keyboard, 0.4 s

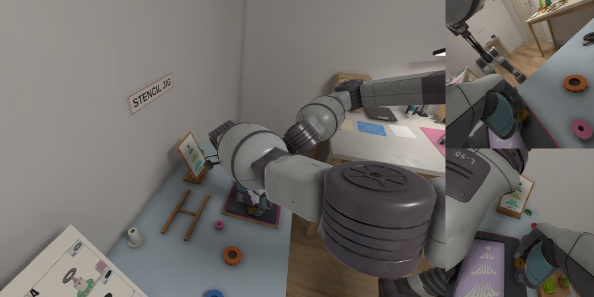R 146 580 641, 0 100 -2, -72 1 70, 17, tips 14 38 152, 34 76 154, 9 76 154. L 104 580 501, 2 100 0, -86 1 52, 9, tips 10 -43 150, 34 -78 155, 9 -69 152. Base. Camera 625, 0 57 82, 100 -1 0

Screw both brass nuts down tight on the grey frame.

R> x15 thumb -3 -13 8 index 1 7 3 middle 1 5 3 L> x9 thumb 3 0 2 index 0 1 1 middle 0 4 -1
